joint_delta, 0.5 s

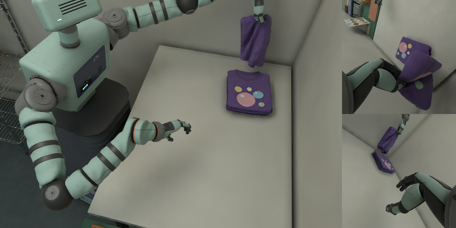R joints 61 55 -45 120 73 -58 40, 498 -46 150, 21 27 -94, 58 74 34, 49, tips 13 9 105, 18 70 105, 3 70 105. L joints 90 63 -16 35 105 -130 -51, 601 532 315, 28 49 -83, -29 86 41, 1, tips 14 -35 103, 19 -49 105, 3 -48 104. Torso joints 224. Base. Camera 732 -584 1018, -27 55 -79, 90 44 0

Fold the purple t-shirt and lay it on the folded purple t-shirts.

R500500500500500500500501t500501500i500499500m500500500 L501503500489488509474499t500488495i499510496m500502499 B500500500
